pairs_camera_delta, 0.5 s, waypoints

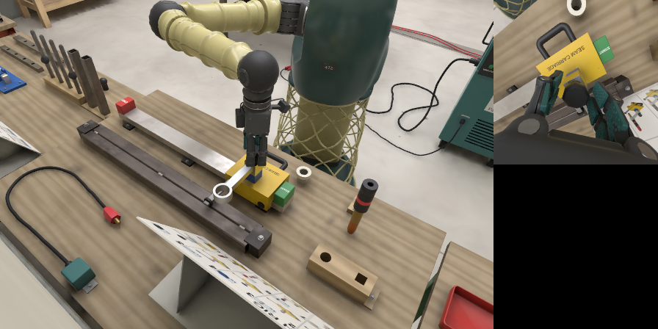R 21 -33 852, -2 71 71, 10 71 -70, 55. Base. Camera 1611, 1 -70 -71

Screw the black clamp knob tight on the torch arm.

position x=-2 y=+0 z=+1 rotation rx=+0.8 ry=-41.3 rz=-42.0 | base forward=+0 left=+0 turn_left=+0.0
